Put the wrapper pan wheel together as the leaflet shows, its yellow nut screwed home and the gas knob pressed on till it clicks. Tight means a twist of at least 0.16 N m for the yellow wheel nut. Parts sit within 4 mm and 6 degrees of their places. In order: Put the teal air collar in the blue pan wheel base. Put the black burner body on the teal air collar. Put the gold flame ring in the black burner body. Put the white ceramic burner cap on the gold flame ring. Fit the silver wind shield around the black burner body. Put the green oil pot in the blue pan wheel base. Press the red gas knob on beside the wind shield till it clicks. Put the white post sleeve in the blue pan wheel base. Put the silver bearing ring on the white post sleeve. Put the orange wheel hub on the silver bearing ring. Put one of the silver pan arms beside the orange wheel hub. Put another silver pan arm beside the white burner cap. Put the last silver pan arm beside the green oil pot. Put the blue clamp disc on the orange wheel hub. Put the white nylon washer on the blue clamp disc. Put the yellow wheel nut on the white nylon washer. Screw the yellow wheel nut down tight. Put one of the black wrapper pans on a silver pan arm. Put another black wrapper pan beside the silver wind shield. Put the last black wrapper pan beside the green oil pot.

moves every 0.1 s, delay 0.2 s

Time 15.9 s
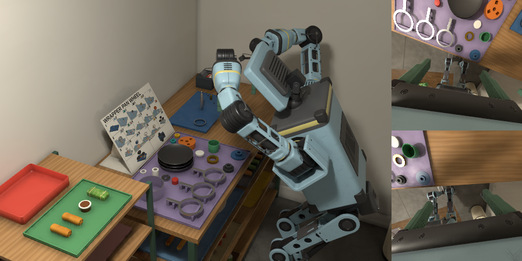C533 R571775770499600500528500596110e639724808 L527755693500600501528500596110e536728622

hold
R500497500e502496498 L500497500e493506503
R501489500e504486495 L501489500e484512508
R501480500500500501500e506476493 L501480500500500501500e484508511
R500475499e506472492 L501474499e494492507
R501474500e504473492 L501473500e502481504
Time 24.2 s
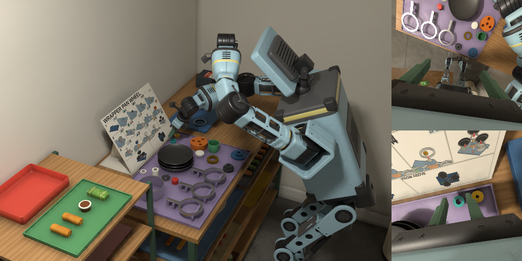C533 R468835755458588521543499590039e560773775 L527739693500600501528500596110e532721626

R502520500
R501520500
R500512500
R500504500
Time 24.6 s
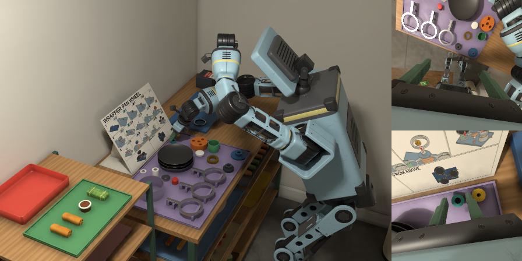C533 R468841755458588521543499590039e561776774 L527739693500600501528500596110e532721626

hold
R500500500500500500461
hold
hold
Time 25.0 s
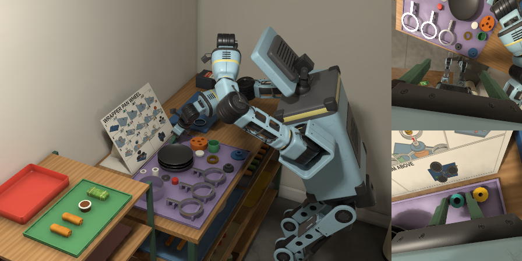C533 R468844754458588521543499590039e561778774 L527739693500600501528499596110e532721626

hold
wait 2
R502490502
R506481507e504485515
R516481522e512483532
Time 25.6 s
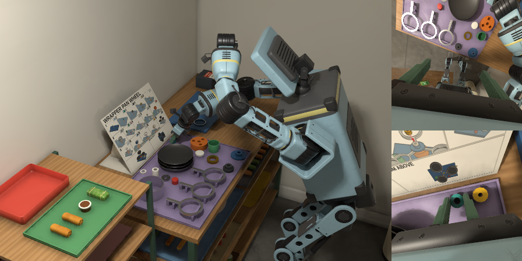C533 R468844755458588521543499590029e561778774 L527739693500600501528500596110e532721626

R528487535e522487546
R533490543e529489551
R534491544e531490547
R535492544e533492543
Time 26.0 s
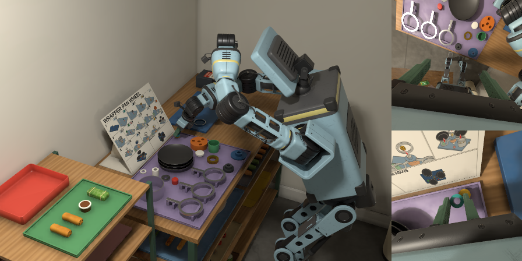C533 R475837763457588521543499590029e566772787 L527739693500600501528499596110e532721625

R534490543e537492540
R535492544e538493536
R534492544e540494533
R533492545e540495529
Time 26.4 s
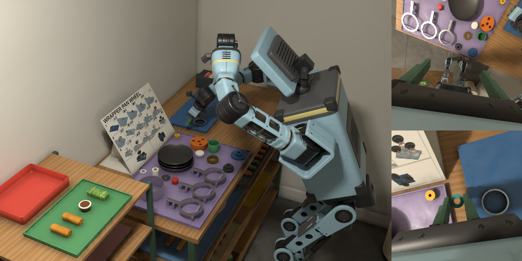C533 R490832782457588521543500590029e580768806 L527739693500600501528499596110e532721625

R533493544e540496525
R532492545e541496522
R530494546499500500500e541497519
R526497549e538499515
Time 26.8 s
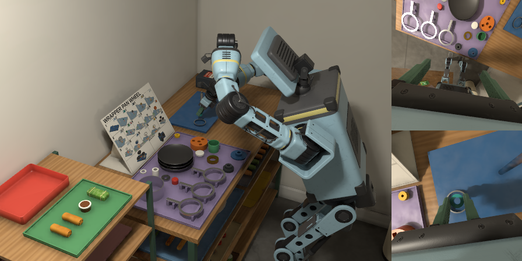C533 R504829802457588521543499590029e598766819 L527739693500600501528499596110e532721625

R522499550e532500511
R516499553e523501507
R510500555e514502504
R505500556e506500501
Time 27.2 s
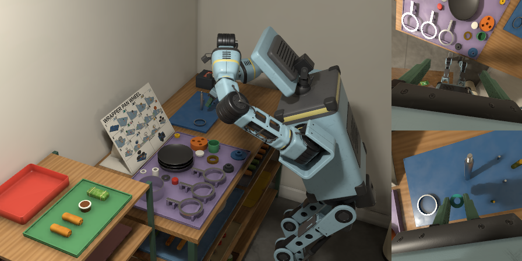C533 R515827823457588520543500590029e614765826 L527739693500600501528499596110e532721626

R504502555
R503501554
R503505551
R501507539
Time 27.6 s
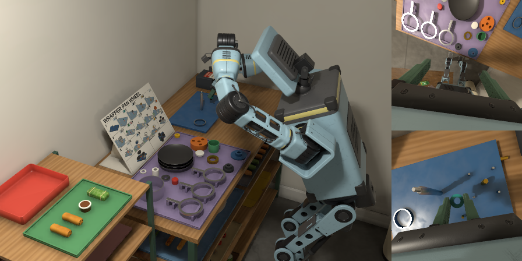C533 R518827848458588520543500590029e618766827 L527739693499600501528499596110e532720625

R501509524
R501506511
hold
hold
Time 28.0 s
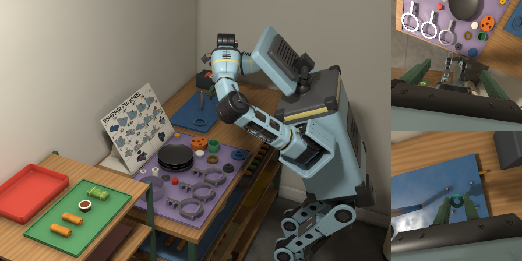C533 R519830865458589520543500590029e614769826 L527739693500600501528500596110e532720625

hold
hold
R499501501
R499503501
R500505501
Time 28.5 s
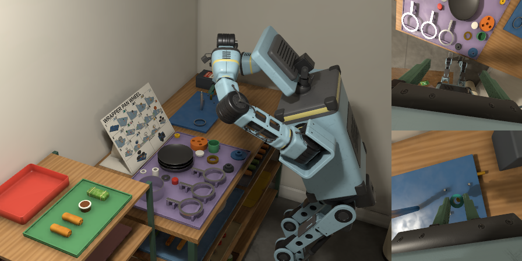C533 R519831865458588520543500590029e613769826 L527739693500600501528500596110e532720625

R500505501
R500505501
R500506500
R500506500
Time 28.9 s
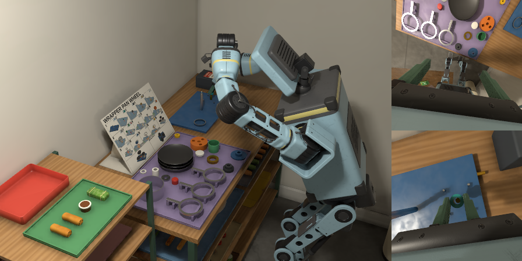C533 R519832866458588520543500590029e613770826 L527739693500600501528500596110e532720625

R500505500
R500505500
R500505500
R500506500
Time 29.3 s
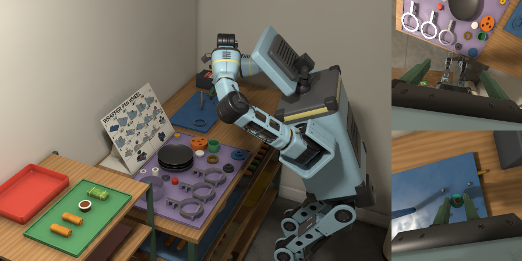C533 R519835866458588520543500590029e612771825 L527739693500600501528500596110e532720625

R500506500
R500505500
R500505500
R500505500
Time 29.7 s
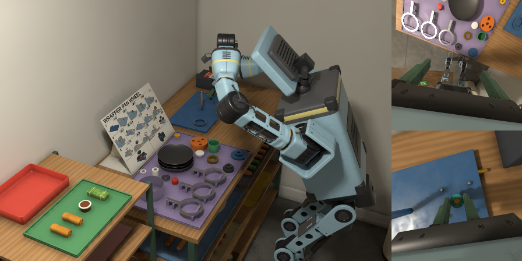C533 R519837866458588520543500590029e612772825 L527739693500600501528500596110e532720625

R500505500
R500505500
R500506500
R500506500
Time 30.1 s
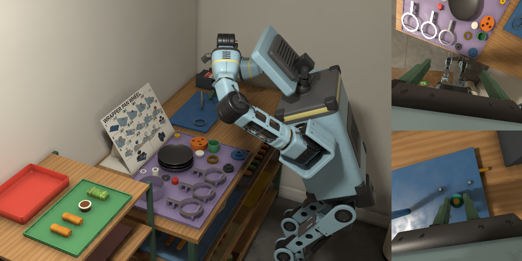C533 R519839866458588520543500590029e611773825 L527739693500600501528500596110e532720625

R500505501
R500504501
R500502500
hold
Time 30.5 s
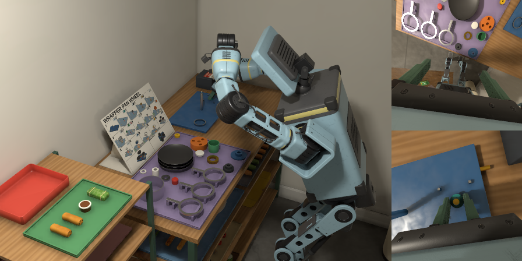C533 R519842866458588520543500590029e611774824 L527739693500600501528500596110e532720625

hold
R500501500500500500512
hold
hold
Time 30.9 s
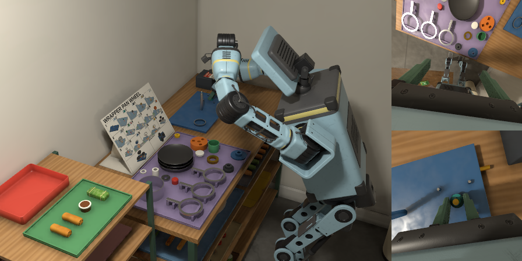C533 R519842866458588520543500590031e611774824 L527739693500600501528500596110e532720625

hold
R500495500
R500486500e504490502
R501474496
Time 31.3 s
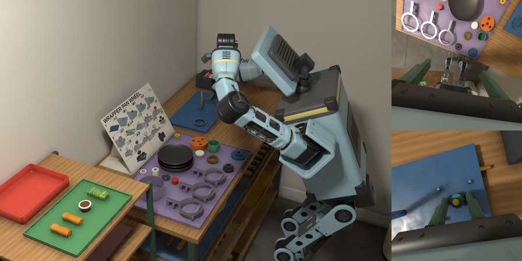C533 R519842866458588520543500590041e611774824 L527739693500600501528500596110e532720625

R502465488
R502467474
R503481459
R504493450
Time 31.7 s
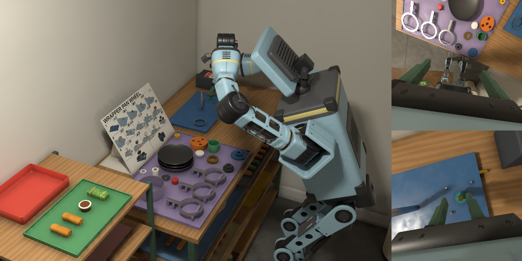C533 R520830862457588521543500590041e614769826 L527739693500600501528499596110e532721626

R505498447e512495503
R505501447499500499503e506495501
R505501446e501497500
R505501446
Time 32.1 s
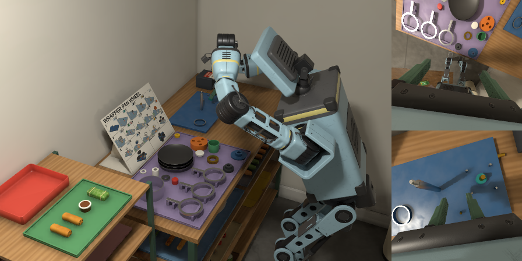C533 R521827844457588521543499590041e621766828 L527739693500600501528499596110e532721626

R505502447
R504500447
R505500447
R505501447500500500500e483498496
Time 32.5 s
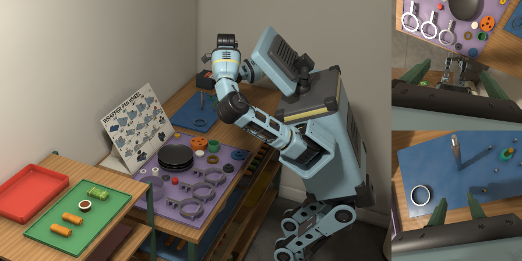C533 R524827818458588520543500590044e621765828 L527739693500600501528500596110e532721625

R504501447500500500503e478498494
R505501447e475499492
R505501447e472500490
R505502447e469501488
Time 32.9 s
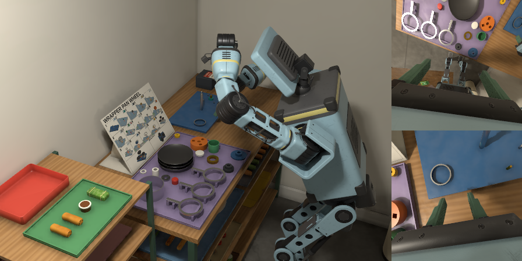C533 R526827794457588521543500590047e614765826 L527739693500600501528500596110e532721626

R505502447e466501485
R504502447
R504502448
R505502447
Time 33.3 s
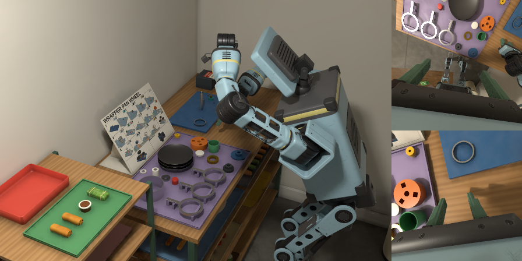C533 R529828771457588520543500590047e601765821 L527739693500600501528500596110e532721626

R505502447e461503470
R505502447e461503466
R504502448501499500500e462504462
R505502448501499499503e464506459
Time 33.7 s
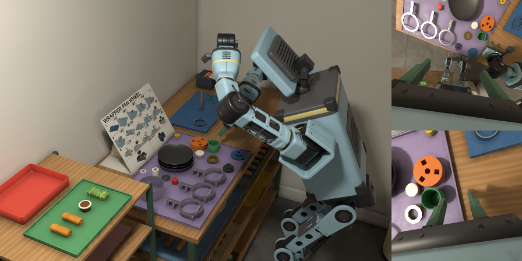C533 R531828748457588520543500590047e584767810 L527739693500600501528500596110e532721626

R504501447500500500500e467506456
R504502447e471507455
R505502447e474507452
R505502448e478507451
